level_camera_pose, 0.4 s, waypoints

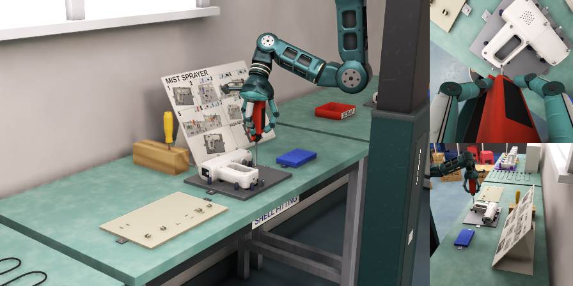R 122 485 1668, 0 100 1, 47 -1 88, 38, tips 0 -23 150, 26 15 151, -25 15 151. Base. Camera 674, 0 30 95, 100 0 0
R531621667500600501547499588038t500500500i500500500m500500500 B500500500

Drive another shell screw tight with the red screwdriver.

R531624667500600501548499588024t500524486i463479477m537479476
